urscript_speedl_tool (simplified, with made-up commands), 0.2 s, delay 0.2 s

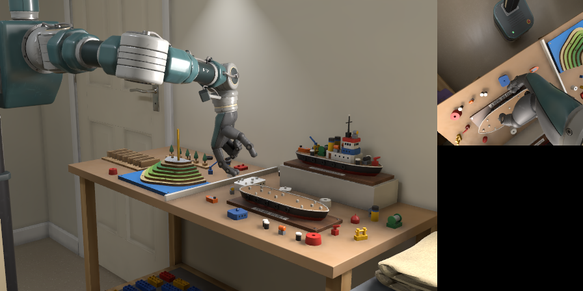R 61 329 1312, 64 70 -31, -61 71 34, 59, tips 15 10 124, 24 84 126, 7 84 126, -10 40 66, -21 39 59. Base. Camera 1279, 0 21 98, 100 0 0

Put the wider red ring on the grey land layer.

speedl(in_tool([0.043, -0.028, 0.058, 0.19, 0.76, 1.01]), a=5)
rq_move(97)
set_thumb([0.000, 0.000, 0.000])
set_index([0.000, 0.000, 0.000])
set_middle([0.000, 0.000, 0.000])
set_ring([0.000, 0.000, 0.000])
set_little([0.000, 0.000, 0.000])
set_base([0.000, 0.000, 0.00])
